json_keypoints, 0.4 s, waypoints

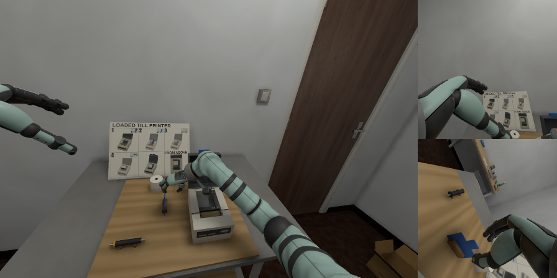R 611 -219 927, 39 1 -92, 33 93 15, 36, tips 13 15 105, 18 64 105, 3 64 105. L 477 8 1265, 37 -70 -61, -91 -13 -40, 81, tips 13 10 103, 18 -89 104, 3 -89 105. Base. Camera 164 -52 1367, 74 -53 -41, -54 -84 9
{"right": {"points": [564.3, -219.8, 1037.0, 602.0, -244.9, 922.3, 620.8, -192.5, 930.9], "thumb": [13.2, 14.8, 104.6], "index": [17.7, 63.7, 105.4], "middle": [3.3, 63.8, 105.2]}, "left": {"points": [432.7, 91.8, 1339.0, 431.1, 1.5, 1245.3, 522.5, 14.4, 1285.3], "thumb": [12.7, 10.2, 103.3], "index": [17.8, -89.0, 104.3], "middle": [3.4, -89.5, 105.3]}, "base": [0.0, 0.0, 0.000]}

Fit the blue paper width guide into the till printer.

{"right": {"points": [572.0, -201.4, 1033.5, 612.2, -226.5, 919.7, 629.1, -173.1, 928.0], "thumb": [13.3, 15.5, 104.6], "index": [17.7, 63.5, 105.4]}, "left": {"points": [432.1, 92.0, 1339.2, 430.5, 1.7, 1245.5, 521.9, 14.5, 1285.6]}, "base": [-0.1, -0.1, 0.000]}
